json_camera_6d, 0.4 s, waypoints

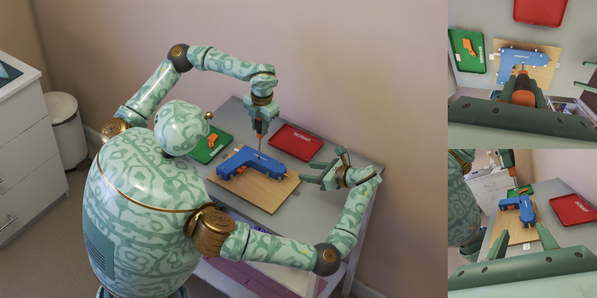R 268 71 1914, -73 -9 67, 59 -56 58, 56. L 116 -66 1931, 0 71 70, 74 47 -48, 29. Base. Camera 1514, 0 -71 -70
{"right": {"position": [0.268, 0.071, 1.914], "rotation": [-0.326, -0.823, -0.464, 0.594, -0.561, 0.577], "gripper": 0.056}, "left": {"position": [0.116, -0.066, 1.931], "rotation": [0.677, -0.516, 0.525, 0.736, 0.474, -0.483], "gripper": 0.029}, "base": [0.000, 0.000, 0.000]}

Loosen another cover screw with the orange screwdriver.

{"right": {"position": [0.268, 0.071, 1.914], "rotation": [-0.326, -0.823, -0.464, 0.594, -0.561, 0.577], "gripper": 0.056}, "left": {"position": [0.116, -0.055, 1.940], "rotation": [0.309, -0.667, 0.678, 0.951, 0.221, -0.216], "gripper": 0.000}, "base": [0.000, 0.000, 0.000]}
